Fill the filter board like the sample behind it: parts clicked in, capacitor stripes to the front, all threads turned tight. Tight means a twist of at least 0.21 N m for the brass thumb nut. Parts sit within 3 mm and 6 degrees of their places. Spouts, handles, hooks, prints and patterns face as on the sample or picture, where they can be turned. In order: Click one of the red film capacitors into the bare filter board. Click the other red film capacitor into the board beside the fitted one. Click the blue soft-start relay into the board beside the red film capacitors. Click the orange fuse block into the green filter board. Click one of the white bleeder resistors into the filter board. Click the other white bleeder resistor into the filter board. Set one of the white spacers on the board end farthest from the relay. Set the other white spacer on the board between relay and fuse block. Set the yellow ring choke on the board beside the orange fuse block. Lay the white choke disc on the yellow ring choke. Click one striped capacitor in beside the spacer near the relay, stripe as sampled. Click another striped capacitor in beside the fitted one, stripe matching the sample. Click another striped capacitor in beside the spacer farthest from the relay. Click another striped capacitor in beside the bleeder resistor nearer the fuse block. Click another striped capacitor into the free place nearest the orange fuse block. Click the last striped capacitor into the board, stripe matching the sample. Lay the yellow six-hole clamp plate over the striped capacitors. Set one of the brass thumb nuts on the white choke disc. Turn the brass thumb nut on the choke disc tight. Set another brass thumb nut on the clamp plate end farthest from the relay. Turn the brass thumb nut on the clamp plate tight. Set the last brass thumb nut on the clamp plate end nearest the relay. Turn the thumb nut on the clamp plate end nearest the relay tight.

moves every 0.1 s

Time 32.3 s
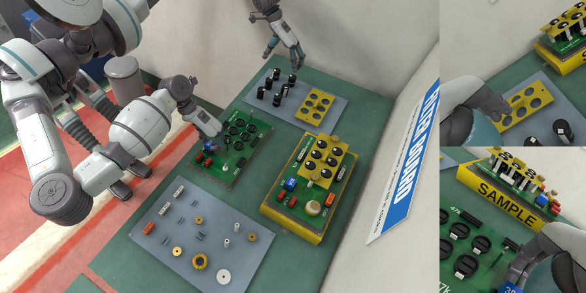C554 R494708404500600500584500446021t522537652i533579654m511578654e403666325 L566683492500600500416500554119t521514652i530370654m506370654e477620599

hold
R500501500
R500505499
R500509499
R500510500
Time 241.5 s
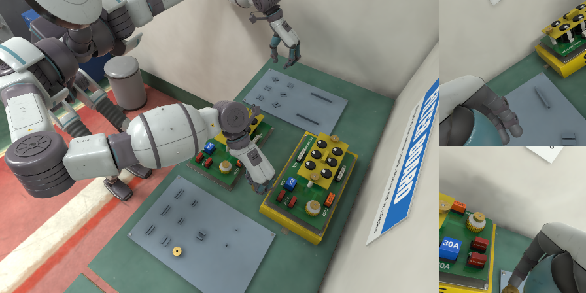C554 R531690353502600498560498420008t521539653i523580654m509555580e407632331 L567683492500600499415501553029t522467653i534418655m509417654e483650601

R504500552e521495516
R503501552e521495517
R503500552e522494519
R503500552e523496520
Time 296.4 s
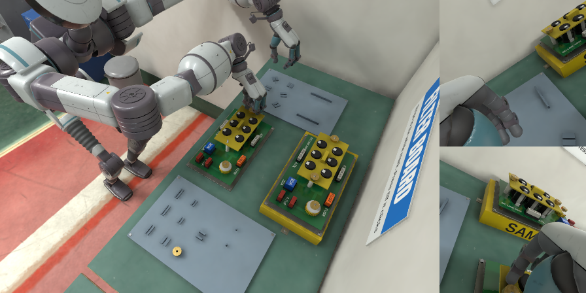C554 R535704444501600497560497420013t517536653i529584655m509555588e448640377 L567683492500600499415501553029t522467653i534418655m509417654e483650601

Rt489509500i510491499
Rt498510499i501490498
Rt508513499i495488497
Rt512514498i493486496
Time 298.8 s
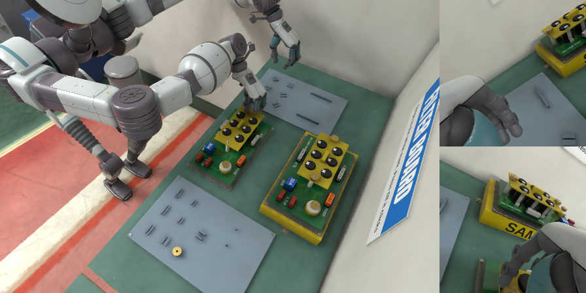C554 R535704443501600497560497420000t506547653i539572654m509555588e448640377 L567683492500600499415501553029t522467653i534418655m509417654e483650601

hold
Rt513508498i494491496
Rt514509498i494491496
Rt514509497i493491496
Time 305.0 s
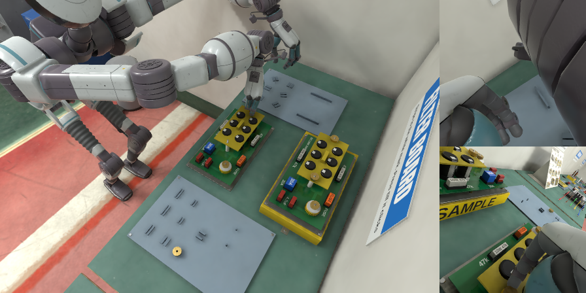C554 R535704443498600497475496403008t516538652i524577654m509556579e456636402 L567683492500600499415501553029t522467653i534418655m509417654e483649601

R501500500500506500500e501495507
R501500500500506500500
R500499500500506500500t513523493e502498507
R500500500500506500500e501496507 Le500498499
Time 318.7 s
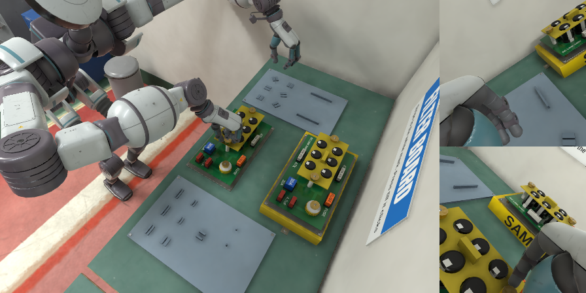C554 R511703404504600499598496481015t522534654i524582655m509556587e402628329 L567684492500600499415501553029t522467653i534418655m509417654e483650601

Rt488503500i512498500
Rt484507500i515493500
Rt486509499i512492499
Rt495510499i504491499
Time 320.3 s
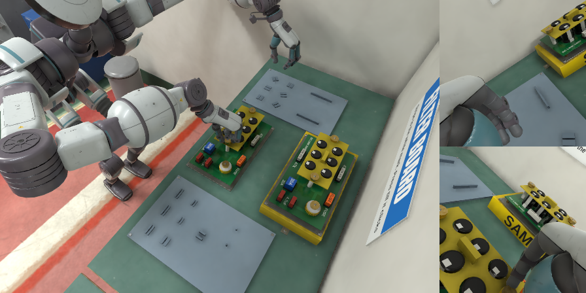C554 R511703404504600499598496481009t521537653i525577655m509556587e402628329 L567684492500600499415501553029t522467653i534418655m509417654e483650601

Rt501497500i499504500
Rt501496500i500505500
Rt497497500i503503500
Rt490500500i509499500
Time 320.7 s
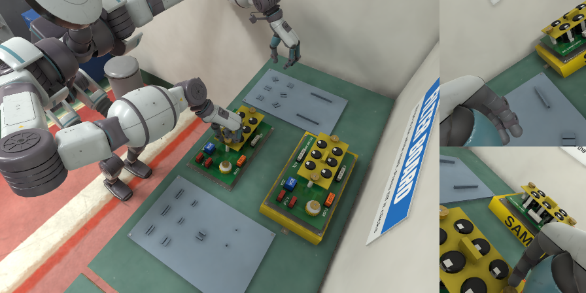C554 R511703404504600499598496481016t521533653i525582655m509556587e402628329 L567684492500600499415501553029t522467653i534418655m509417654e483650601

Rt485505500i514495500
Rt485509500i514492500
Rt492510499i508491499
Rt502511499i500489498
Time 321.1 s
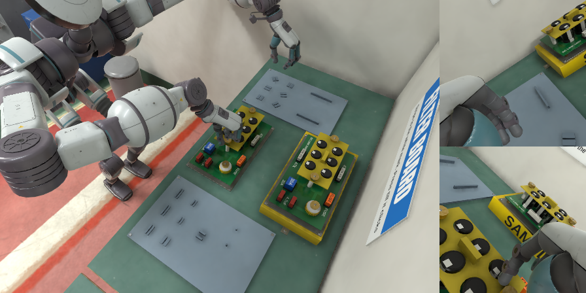C554 R511703404504600499598496481004t504541653i541575655m509556587e402628329 L567684492500600499415501553029t522467653i534418655m509417654e483650601

Rt510514499i494486497
Rt511513498i492486496
Rt513508500i494490497
Rt513508499i494491496
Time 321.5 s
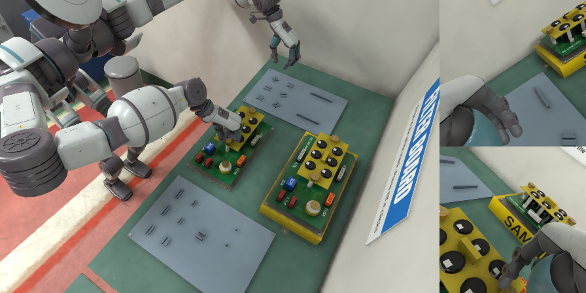C554 R511703404504600499598496481000t507545653i538571655m509556587e402628329 L567684492500600499415501553029t522467653i534418655m509417654e483650601

Rt514508498i494491495
Rt514509497i493490495
Rt515511496i493489495
Rt515512496i493488495
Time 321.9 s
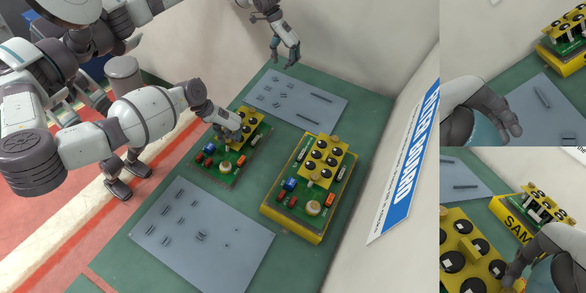C554 R511703404504600499598496481005t512540653i533575655m509556587e402628329 L567684492500600499415501553029t522467653i534418655m509417654e483650601

Rt514514496i494487495
Rt512515495i495486495
Rt511516495
Rt503499500i498502500
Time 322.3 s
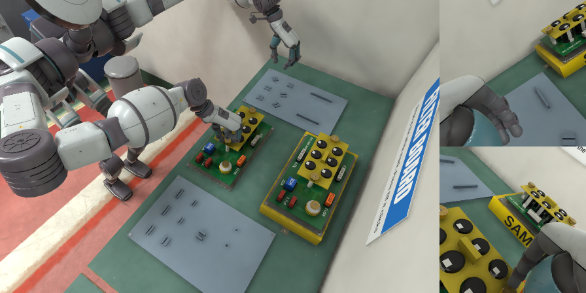C554 R511703404504600499598496481011t521536653i523578655m509556587e402628329 L567684492500600499415501553029t522467653i534418655m509417654e483650601

Rt501496500i500505500
Rt499497500i502504500
Rt493499500i507501500
Rt487504500i513497500
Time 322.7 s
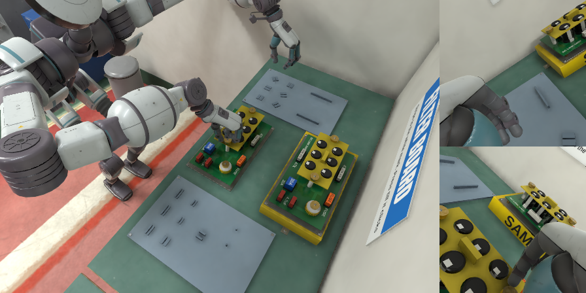C554 R511703404504600499598496481016t519533654i526582655m509556587e402628329 L567684492500600499415501553029t522467653i534418655m509417654e483650601

Rt484508500i515493500
Rt489509499i511491499
Rt498510499i502490499
Rt507513499i495487497
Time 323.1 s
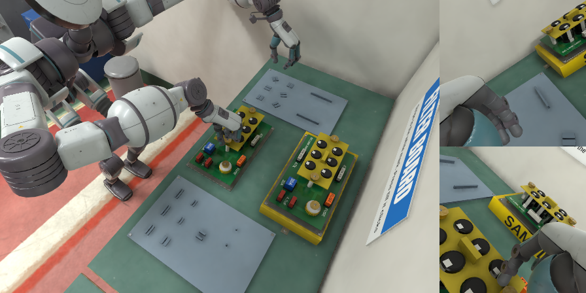C554 R511703404504600499598496481002t504542653i541573654m509556587e402628329 L567684492500600499415501553029t522467653i534418655m509417654e483650601

Rt511514498i492486496
Rt513509500i493489497
Rt514509499
Ri494489495
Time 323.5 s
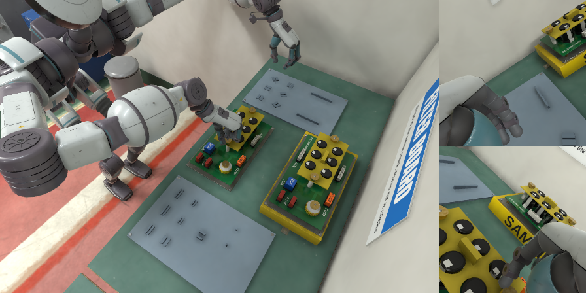C554 R511702404504600499598496481002t507543654i537573656m509556587e402628329 L567684492500600499415501553029t522467653i534418655m509417654e483650601

Rt514510497i494489495
Rt514511496i493488494
Rt514513496i493487495
Rt513514496i494487495
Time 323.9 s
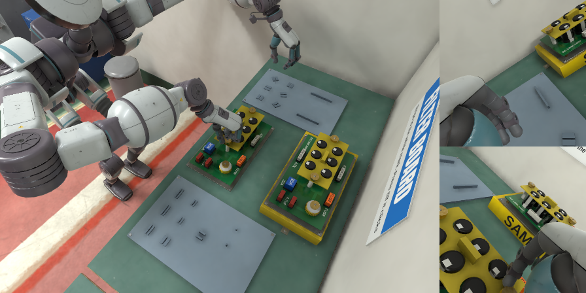C554 R511703404504600499598496481008t515539654i531577655m509556587e402628329 L567684492500600499415501553029t522467653i534418655m509417654e483650601

Rt511515495i495486495
Rt510516495
R500500501t502499499i497501499
Rt500496500i499504500
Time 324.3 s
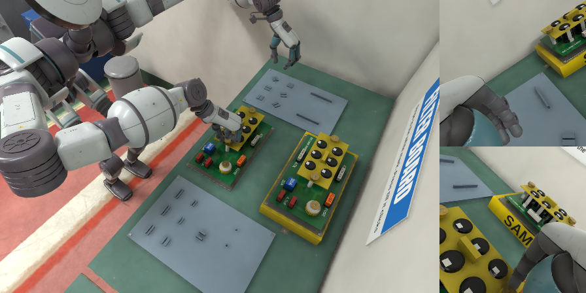C554 R511703404503600499598496481010t522537654i524578655m509556587e402628329 L567684492500600499415501553029t522467653i534418655m509417654e483650601

Rt499496500i500504500
Rt496498500i505502500
Rt489501500i511499500
Rt484506500i515494500
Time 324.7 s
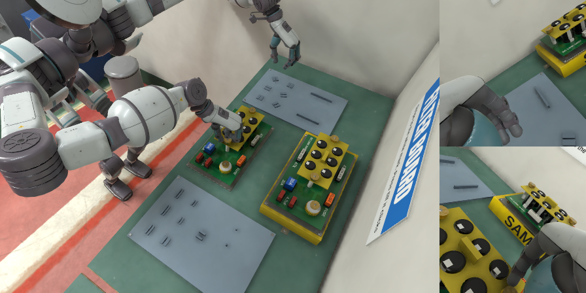C554 R511703404504600499598496481015t519533653i526582655m509556587e402628329 L567684492500600499415501553029t522467653i534418655m509417654e483650601

Rt485509500i513492500
Rt494510499i506491499
Rt504512499i498489498
Rt511514498i493486496
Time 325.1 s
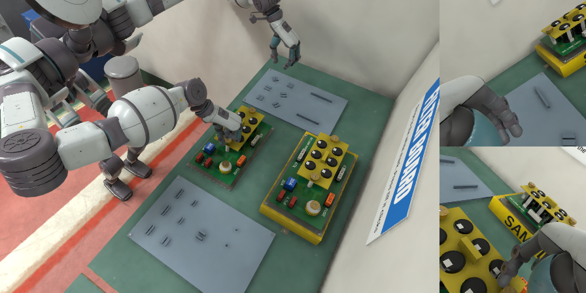C554 R511703404504600499598496481000t505544653i540571654m509556587e402628329 L567684492500600499415501553029t522467653i534418655m509417654e483650601

Rt513509500
Rt513508499i494490497
Rt513508499
Rt513509498i493490496
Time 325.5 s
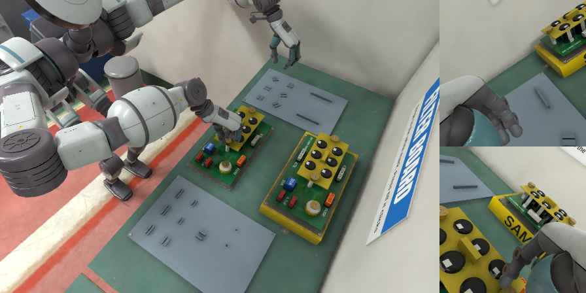C554 R511703404504600499598496481001t509543654i537572655m509556587e402628329 L567684492500600499415501553029t522467653i534418655m509417654e483650601

Rt514510497i493489495
Rt514511496i492489495
Rt514513496
Rt514514495i495487495
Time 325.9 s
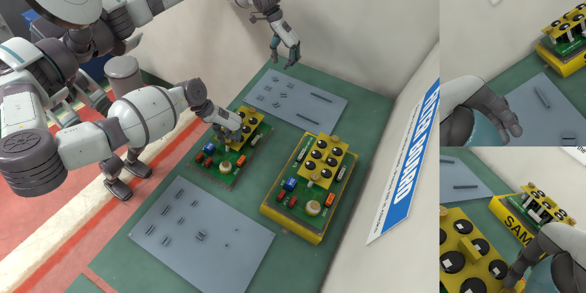C554 R511703404504600499598496481007t514539654i530576655m509556587e402628329 L567684492500600499415501553029t522467653i534418655m509417654e483650601

Ri497486495
Rt505500499i496501499
Rt503498500i498503500
Rt501496500i499504500
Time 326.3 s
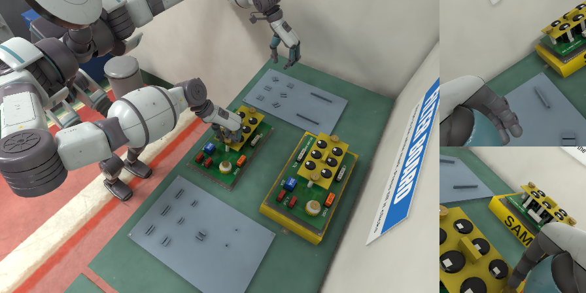C554 R511703404504600499598496481012t521535653i524580655m509556587e402628329 L567684492500600499415501553029t522467653i534418655m509417654e483650601

R500500500t498497500i502503500
Rt492500500i508500500
Rt486505500i514496500
Rt485509500i515492500
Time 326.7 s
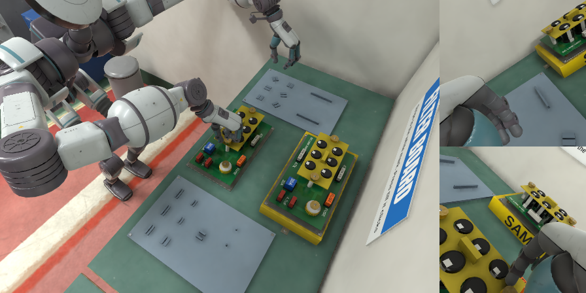C554 R511703404504600499598496481014t514534654i532581655m509556587e402628329 L567684492500600499415501553029t522467653i534418655m509417654e483650601

Rt490509499i509492499
Rt500511499i501490498
Rt508513499i494487497
Rt512514499i493486496
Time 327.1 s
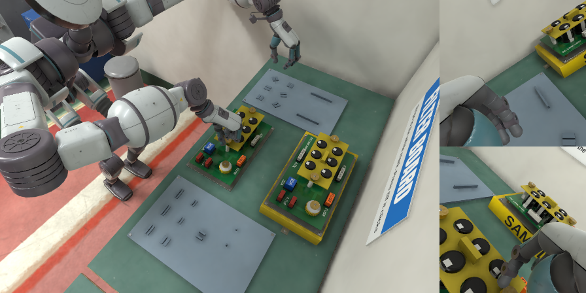C554 R511703404504600499598496481000t506544653i540571654m509556587e402628329 L567684492500600499415501553029t522467653i534418655m509417654e483650601

Rt513509500i494490497
Rt513508499i494490496
Rt514508498i494490496
Rt514509497i493490495
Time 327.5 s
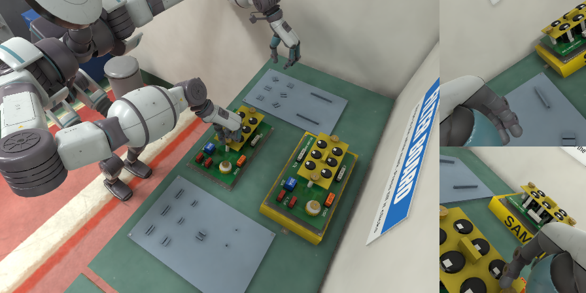C554 R511703404504600499598496481002t508543654i537573655m509556587e402628329 L567684492500600499415501553029t522467653i534418655m509417654e483650601

Rt515510497i493489495
Rt515512496i493488495
Rt515514496i494487495
Ri495486495
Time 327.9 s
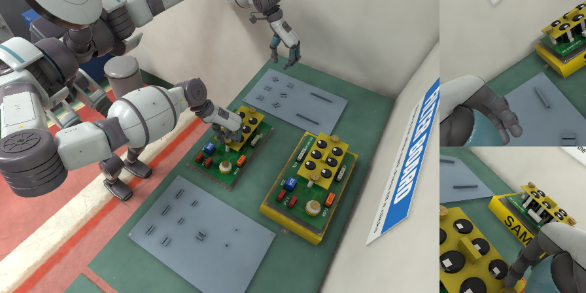C554 R511703404504600499598496481009t515537654i528577655m509556587e402628329 L567684492500600499415501553029t522467653i534418655m509417654e483650601

Rt512516495
Rt504499499i497501499
Rt502496499i500504499
Rt500496500i501504500
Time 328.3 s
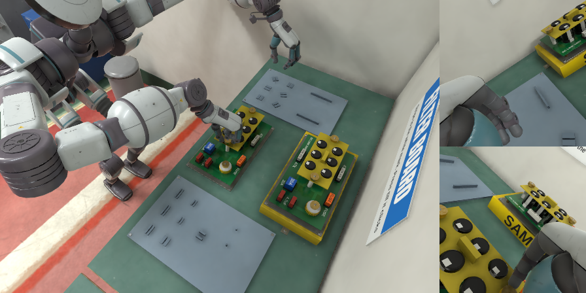C554 R511703404504600499598496481013t521535653i523580654m509556587e402628329 L567684492500600499415501553029t522467653i534418655m509417654e483650601

Rt495499500i506502500
Rt488503500i512498500
Rt484507500i515493500
Rt486509500i512492500
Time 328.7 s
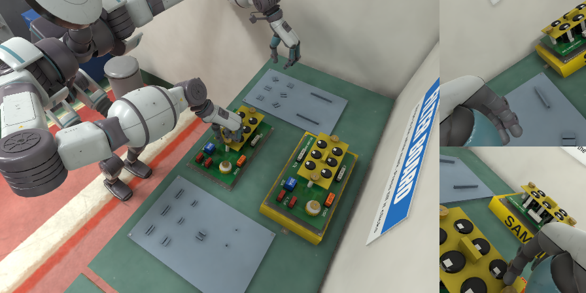C554 R511703404504600499598496481014t513535653i533581655m509556587e402628329 L567684492500600499415501553029t522467653i534418655m509417654e483650601

Rt495510500i504491500
Rt505513499i496488498
Rt512514498i492485496
Rt514509499i494489496
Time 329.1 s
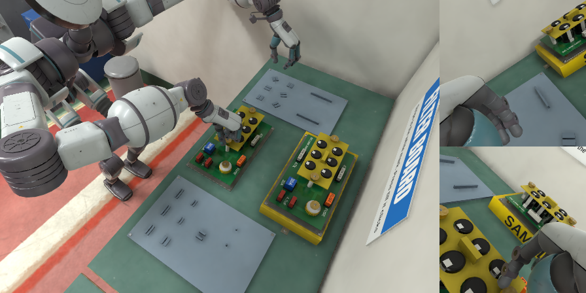C554 R511703404504600499598496481000t506545653i539571655m509556587e402628329 L567684492500600499415501553029t522467653i534418655m509417654e483650601

Ri494490496
Rt513509499i494490496
Rt513510497i494489495
Rt513511497i493489495
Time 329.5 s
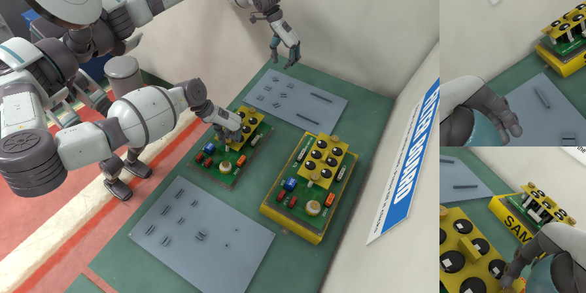C554 R511703404504600499598496481003t510542654i535574655m509556587e402628329 L567684492500600499415501553029t522467653i534418655m509417654e483650601

Rt514512496i493488495
Rt513513496i493487495
Rt512514495i495486495
Rt511515495
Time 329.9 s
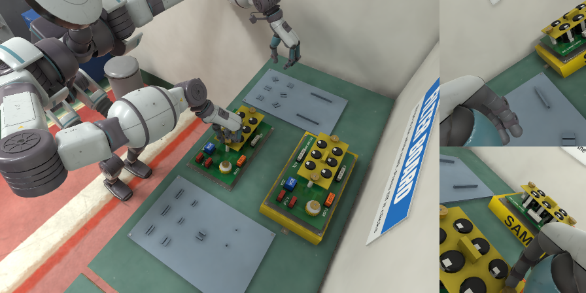C554 R511703404503600499598496481009t518538654i526577655m509556587e402628329 L567684492500600499415501553029t522467653i534418655m509417654e483650601

Rt504500499i498501499
Rt502497500i499504500
Rt501496500i500505500
Rt497497500i503503500
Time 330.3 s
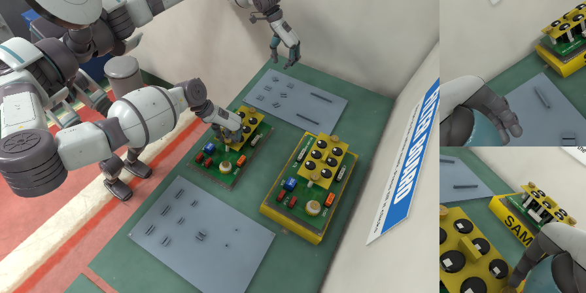C554 R511703404504600499598496481014t522534653i524581655m509556587e402628329 L567684492500600499415501553029t522467653i534418655m509417654e483650601

Rt490500500i509500500
Rt485505500i514495500
Rt485509500i514492500
Rt492510499i508491499
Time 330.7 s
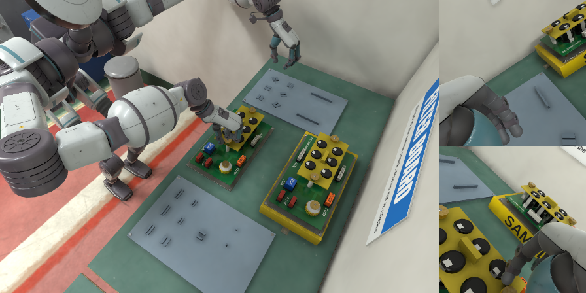C554 R511703404504600499598496481010t507537654i538578655m509556587e402628329 L567684492500600499415501553029t522467653i534418655m509417654e483650601

Rt502512499i500489498
Rt510514499i494486497
Rt511513498i492486496
Rt513508499i494490497
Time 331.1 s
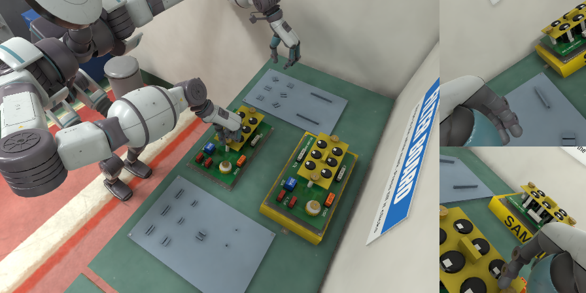C554 R511703404504600499598496481000t507545653i539570655m509556587e402628329 L567684492500600499415501553029t522467653i534418655m509417654e483650601

R500501500i494490496
Rt514508498i494490495
R500501500t514510497i493490495
Rt515511497i493489495
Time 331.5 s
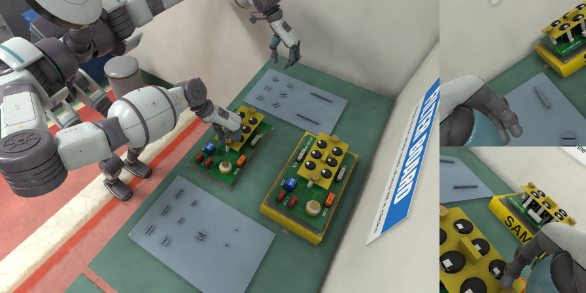C554 R511703404504600499598496481003t510541653i535574655m509556587e402628329 L567684492500600499415501553029t522467653i534418655m509417654e483650601

Rt515512496i493488495
Rt514514496i494487495
Rt513515495i496486495
hold
